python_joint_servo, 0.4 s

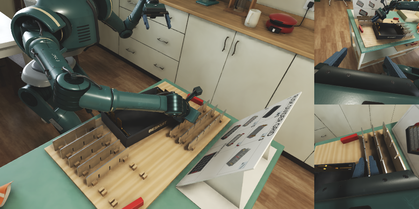R joints 85 45 -98 74 -51 38 -55, 624 -170 63, 38 67 -64, 87 -49 0, 16. L joints 18 45 25 130 -84 97 -15, 377 256 228, 46 -69 -56, -83 -55 0, 110. Torso joints 294. Base. Camera 556 -855 633, -9 77 -63, 97 21 12
right.servo_j([1.475, 0.790, -1.718, 1.296, -0.885, 0.672, -0.952])
right.gripper.move(0.016)
left.servo_j([0.309, 0.781, 0.429, 2.274, -1.462, 1.691, -0.256])
left.gripper.move(0.110)
torso.move(0.294)
base.move(0.000, 0.000, 0.000)

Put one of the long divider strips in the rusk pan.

right.servo_j([1.450, 0.789, -1.706, 1.289, -0.877, 0.659, -0.977])
